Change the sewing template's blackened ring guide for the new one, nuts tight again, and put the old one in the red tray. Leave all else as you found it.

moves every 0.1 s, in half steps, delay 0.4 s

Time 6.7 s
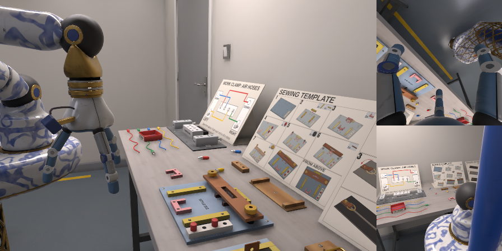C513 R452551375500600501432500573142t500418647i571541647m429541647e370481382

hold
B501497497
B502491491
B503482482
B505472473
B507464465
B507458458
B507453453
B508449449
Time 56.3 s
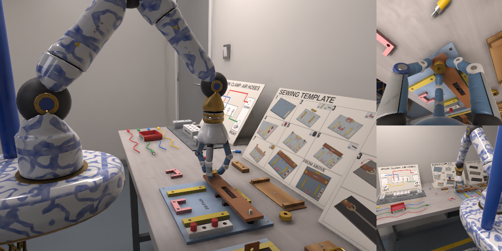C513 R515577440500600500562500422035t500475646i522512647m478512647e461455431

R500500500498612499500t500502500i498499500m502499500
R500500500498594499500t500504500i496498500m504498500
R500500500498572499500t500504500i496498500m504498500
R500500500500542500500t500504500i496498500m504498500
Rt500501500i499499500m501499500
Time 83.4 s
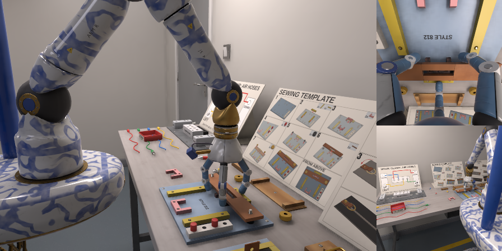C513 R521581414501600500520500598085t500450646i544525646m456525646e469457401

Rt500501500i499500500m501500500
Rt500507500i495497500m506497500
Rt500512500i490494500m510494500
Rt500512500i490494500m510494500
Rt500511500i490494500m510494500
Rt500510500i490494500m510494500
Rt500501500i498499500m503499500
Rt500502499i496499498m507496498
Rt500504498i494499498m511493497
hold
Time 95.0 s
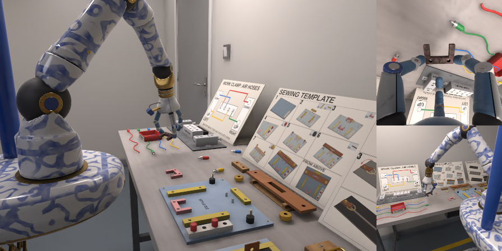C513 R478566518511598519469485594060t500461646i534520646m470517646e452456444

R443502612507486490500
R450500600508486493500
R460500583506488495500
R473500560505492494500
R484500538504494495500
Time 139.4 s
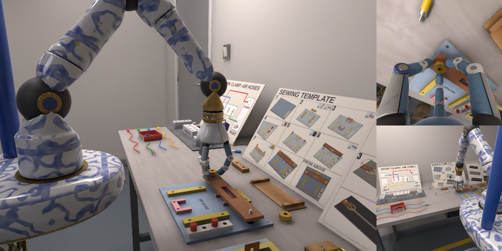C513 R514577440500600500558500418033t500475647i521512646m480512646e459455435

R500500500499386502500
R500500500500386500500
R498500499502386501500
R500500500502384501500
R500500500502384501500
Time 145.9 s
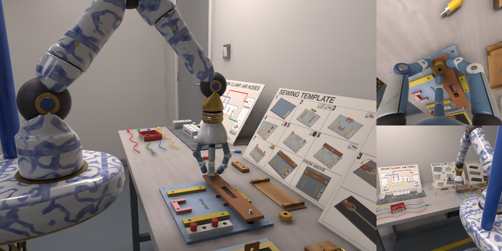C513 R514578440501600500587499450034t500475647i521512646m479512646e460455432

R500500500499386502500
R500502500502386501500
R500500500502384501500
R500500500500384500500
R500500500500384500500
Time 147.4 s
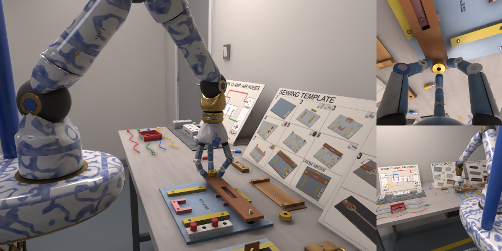C513 R514578440500600500407500538035t500475647i521512646m478513647e469456406

Rt500505498i494496497m506497497
R500500500500500500500t500509496i490493495m510494495
Rt500509496i490493495m510494495
R500500500500504500500t500510496i489493495m510494495
R500500500500530500500
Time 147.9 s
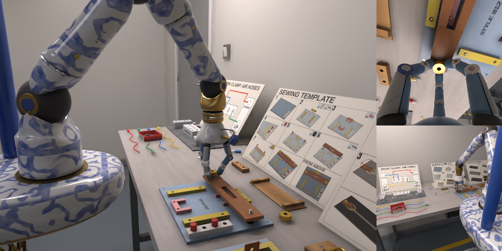C513 R515577440501600500400501493025t500479647i518511646m483510646e471458401

R500498500500558500500
R500498500500586500500i488493494m510494495
R500500500500606500500t500511495i487492493m512493494
R500500500500614500500t500512494i485491492m513492493
R498498499500616500500t500513494m513491493
R498498499500614500500
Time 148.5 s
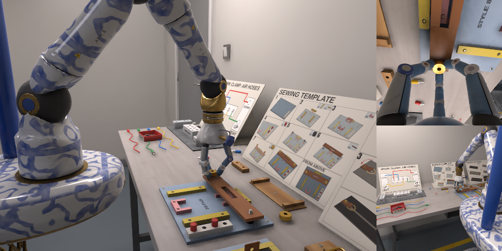C513 R515578440500600500400500509023t500481646i517510646m484509646e470457403

R498500499500614500500
R498498499500616500500
R498498499499614502500
R498500499499614502500
R498500499500614500500
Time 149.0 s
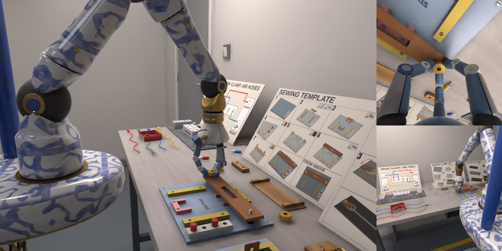C513 R515578440500600500464500593022t500481646i516510646m484509646e467455411

R498498499498616499500
R497498500498616499500
R497500500500614500500
R497500500500614500500
R498498499500614500500
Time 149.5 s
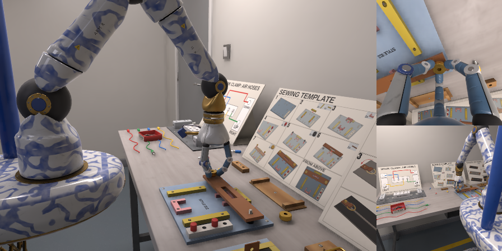C513 R515578440500600500566500575022t500481646i516510646m484509646e465454420

R497498500500614500500
R497498500500614500500
R497498500498614499500i485489491m514491492
R497500500498616499500
R497500500500614500500
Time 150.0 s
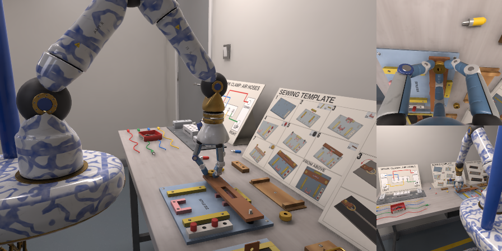C513 R515578440500600500599500486022t500481646i516511646m484510646e462455428

R497498500500614500500
R497498500499616502500m512490493
R499498502500616500500
R500498500498612499500
R500498500498596499500
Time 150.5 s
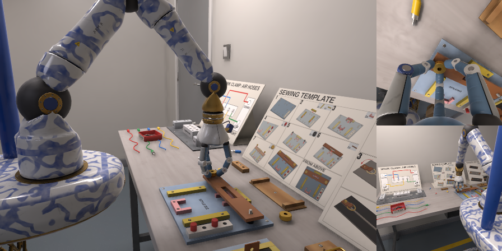C513 R515578440500600500534500406022t500481646i517510646m485510646e459456438

R500498500500572500500t500510496i487493494m509493495e489514532
R498498499500542500500t500503499i496498499m503498499
Rt500499500i501500500m500501500
R500500500499476502500i501500500m499501500
R500500500499440502500t500499499i502501499m499501499
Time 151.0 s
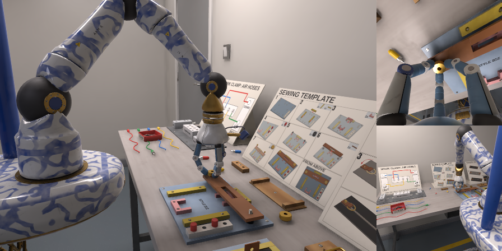C513 R514578440500600500429500430022t500481646i517510646m485509646e456460447

R500500500500410500500t500498499m498501499
R498498499500394500500t500497500i503502500m498502500
R500498497502386501500i502501500
R500500500502384501500m497501500
R500500500502384501500t500499500i501501500m497501500
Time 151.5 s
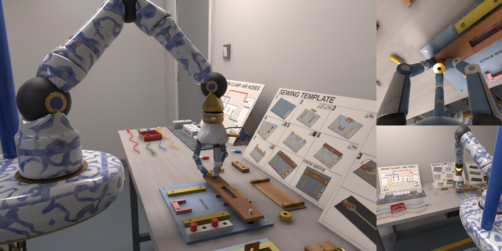C513 R514578440500600500430500428026t500479647i519511646m483511646e456460448

R500498500500384500500t500499500
R500500500500384500500t500499500m498501501
R500500500502384501500m499500501
R501500498502386501500
R500498500502384501500
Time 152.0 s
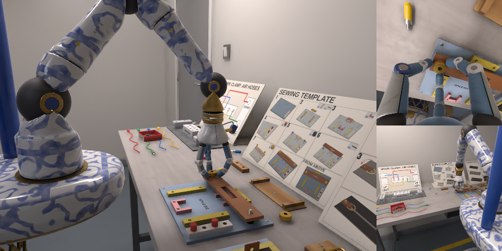C513 R514578440500600500529500404032t500476646i521512646m480512646e459456438

R500498500502384501500
R500500500500384500500
R500500500500384500500
R500500500500384500500
R500500500500384503500
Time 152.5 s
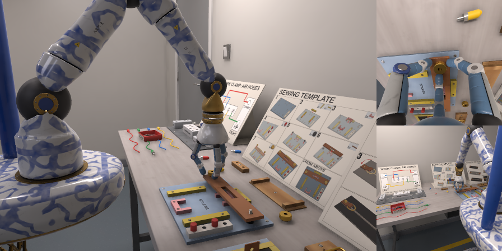C513 R514578440500600500598500482035t500475646i522513646m478513647e462454429

R500500500500384503500
R500500500500384500500
R500500500500384500500
R500500500500384500500
R500500500502388501500t500502500i499499500m502499500
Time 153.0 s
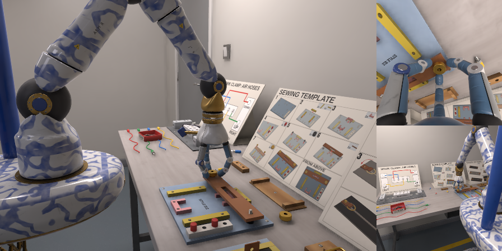C513 R514578440500600500560500580035t500475646i522513646m478513647e465454420

R500500500502404501500t500505500i497498500m504497500
R500500500500426500500m504497500
R500498500500458500500t500505500i497498500m505497500
Rt500499500i497498501
Rt500499500i497498501m501500500
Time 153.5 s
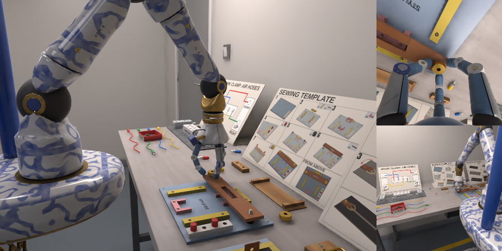C513 R514578440500600500456500590034t500475646i522513646m478512647e468455411

Rt500504499i497499499m505498498
R500500500500506500500t500510496i492496495m511494494
R500500500500528500500t500512496i490495494m513493494
R500500500500554500500t500510496m512493494
R498498499500580500500
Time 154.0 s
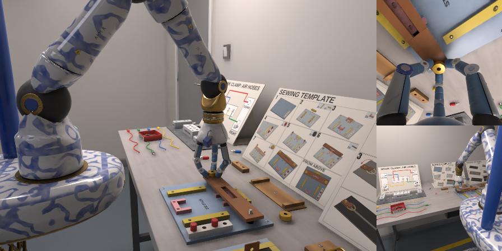C513 R515578440500600500428500569026t500478647i518510647m482510647e469456408

R498498499500602500500t500510496i490495495m511492494
R497500500498608499500t500511495i489494494m513491493
R497500500498610499500t500512494i487493493m515490491
R498498499500610500500t500513494m516489491
R498498499500612500500
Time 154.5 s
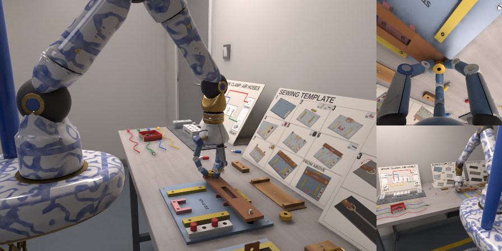C513 R515578440500600500459500591023t500480647i517509646m484510646e468455411

R498498499500612500500i487492493
R497498500500610500500
R497498500500610500500
R498498499500610500500
R498498499500610500500
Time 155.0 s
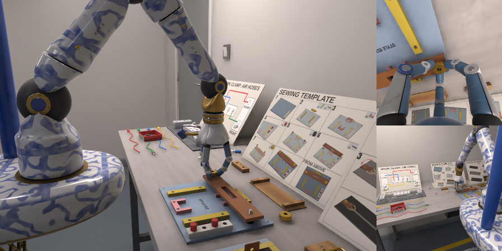C513 R515578440500600500549500587022t500481646i516510645m485510646e465454419

R498498499500606500500
R497498500498588499500
R497498500498568499500i485493493m514488491
R500498500500556500500
R500498500500554500500i484495493m513486491
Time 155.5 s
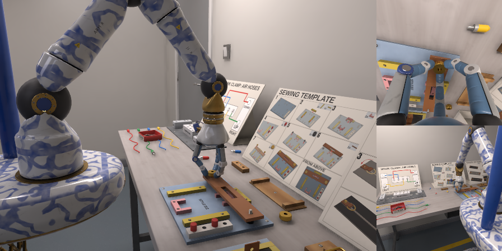C513 R515578440500600500600500501022t500481646i517510646m485511646e462455427

R498498499500554500500t500510495i486497494m510487492
R498498499500554500500t500508496i489499495m508488494
R498498499500554500500
R497498500500556500500t500510496i486499495m509487494
R499498502498556499500t500512495i484498494m510485492
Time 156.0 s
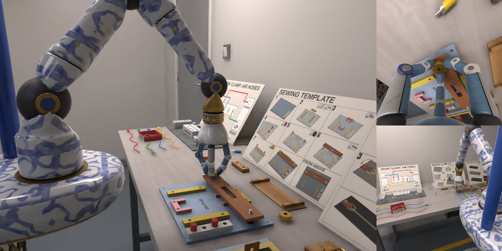C513 R515578440500600500572500431022t500481646i517508646m486512646e460455433

R500498500498552499500t500513494i482498492m511484491
R498498499500540500500i482499493m511483491
R500500500500498500500m510482491
Rt501512495i482500493m510481491
hold
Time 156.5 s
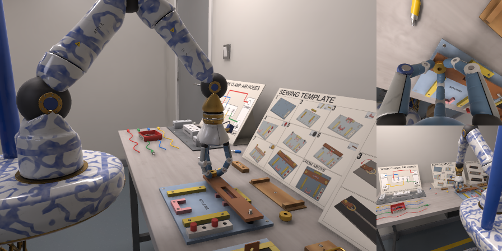C513 R515578440500600500528500404022t500481646i518508646m487512646e459456437

hold
hold
Rt501511495i486497494m512486492
R498498499500500500500t500505498i493500498m505493497
Rt500499500i500501500m499500500
Rt500499500i501501500m499500500
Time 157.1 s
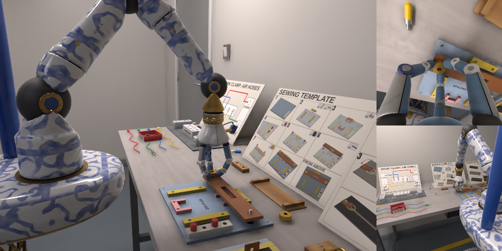C513 R515578440500600500520500402022t500481646i517508646m486512646e459457438

R500500500500502500500t500498500m498500500
R500498500t500498500i501501500m498500500
R500482500t500496500i502502500m496501500
R501466498500496500500t500493500i506505500m491503500
R511460488500470500500m492502500
R520466477500438500500i504504500m494501500
R530482467500412500500
R534498461499398502500
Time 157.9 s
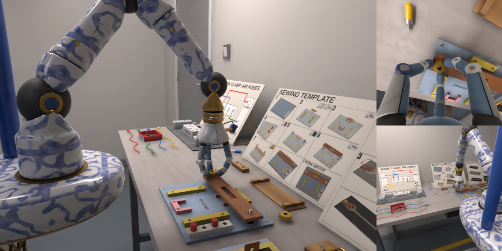C513 R515577440500600500520500402028t500477646i520509646m483513647e458456438

R538504459500392503500
R537504458502390501500
R535504456500388500500
R536504459500388500500
R537504460502390501500
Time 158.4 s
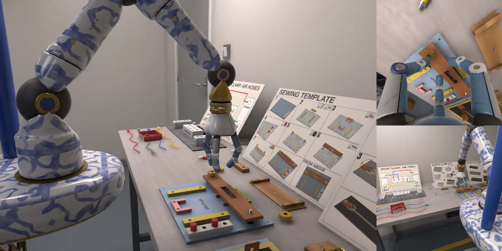C513 R520570433500600500573499432042t500471646i525514646m475515647e460453429

R537506458502390501500
R537504458500390500500
R536504459500388500500
R536504459501390498500
R535506456501390498500
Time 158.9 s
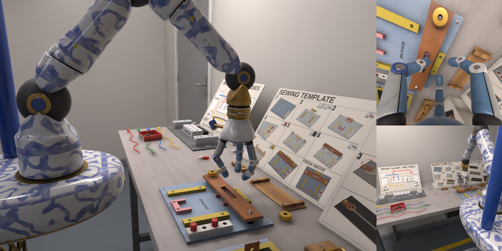C513 R530571422500600500596500530042t500471646i525514646m475515647e469457416

R537504458500390500500
R537504460500390500500
R536506459500390500500
R534504458500390500500
R534504461500396500500
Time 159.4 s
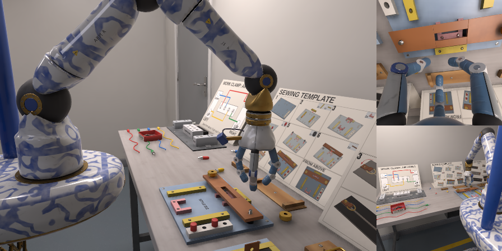C513 R540573410500600500522500597042t500471646i525514646m475515647e475462402

R530504467501408498500
R521504476501434498500
R512500484500460500500
R506500495500480500500
hold
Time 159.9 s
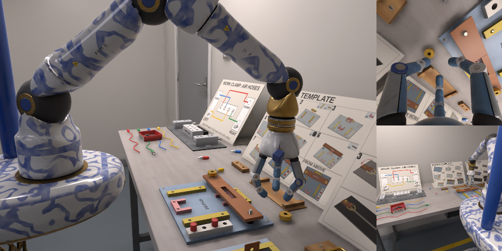C513 R550574399499600500428500569042t500471646i525515646m475515647e481471389

hold
hold
hold
R502516497
R504530495
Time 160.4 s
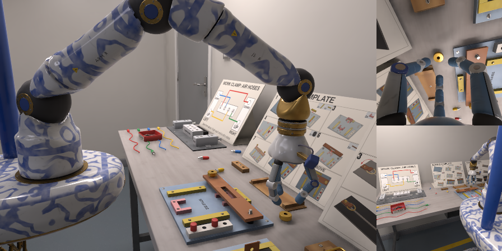C513 R554574395500600500408500539042t500471646i525515646m475515647e482474384

R502538497
R500536497
R498532499
R500526500t500502500i498499500m502498500
R500516500t500508500i494496500m507495500
R500504500500498500500t500508500i493496500
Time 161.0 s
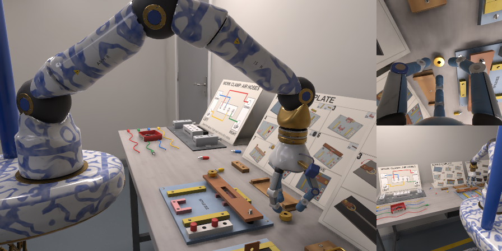C513 R554580395500600500408500540042t500471646i525515646m475515647e484477384

Rt500504499i495497499m505497498
Rt500501500i499500500m502499500
Rt500503500i497498500m503498500
hold
R500500500500502500500
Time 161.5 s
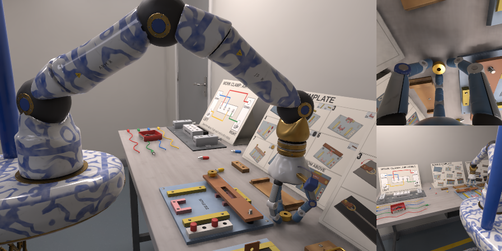C513 R554586395500600500408500539031t500478646i521512646m480511647e486480384

Rt500503499i497498499m504498498
Rt500508496i491495495m510494494
R500498500t500512494i485492492m516491491
R500486500t500512494i485492492
R500468500
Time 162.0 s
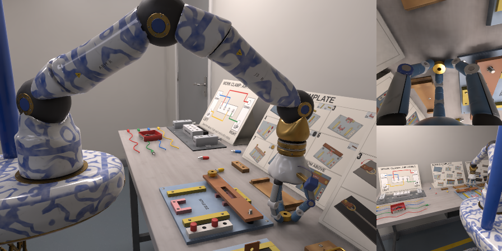C513 R554585395500600500408500539025t500480647i518510647m482510647e486480384

R494448498
R484436495i485492492
R450448487
R416472479
R411488476
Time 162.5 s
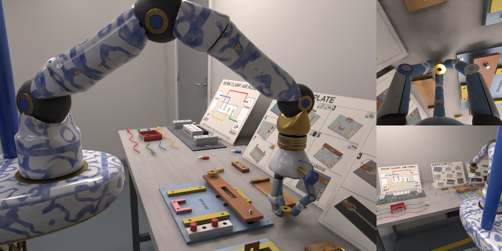C513 R554581395500600500408500540022t500482646i517510646m484509646e485479384

R424498481
R453508490
R476514495
R491512498
hold
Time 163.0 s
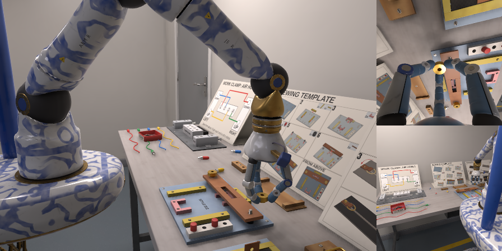C513 R539572391501600500408501540022t500482646i517510646m484509646e472463381

hold
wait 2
R501500498500498500500
R502504497
R502510497
R501512498
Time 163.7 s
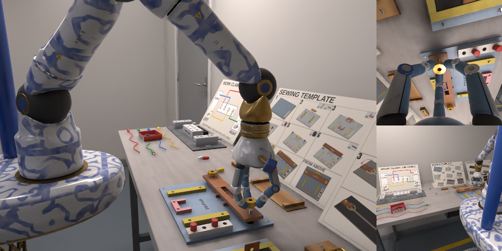C513 R532574389500600500408500540022t500482646i517510646m484509646e469461381

R500510500
R500510500
R500510500
hold
R500500500
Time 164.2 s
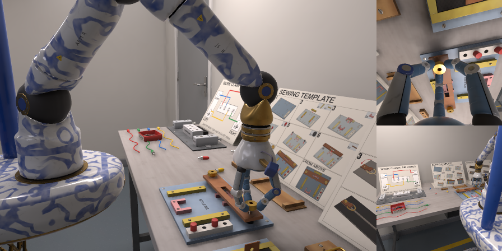C513 R532576389500600500408500539022t500482646i517510646m484509646e470462380

R501500498
hold
hold
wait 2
R498500499498530499500
R497500500498562499500t500510496i485493492
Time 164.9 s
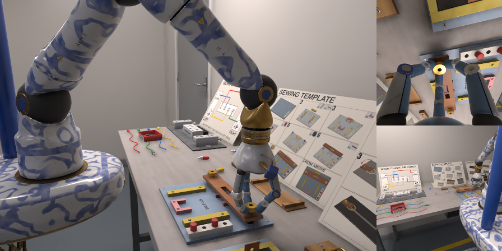C513 R533577389500600500408500539022t500482645i517510645m484509646e470463380

R497500500498588499500
R497500498500606500500
R497500498500612500500
R497502498500616500500
R497502498500616500500
R496500499500614500500
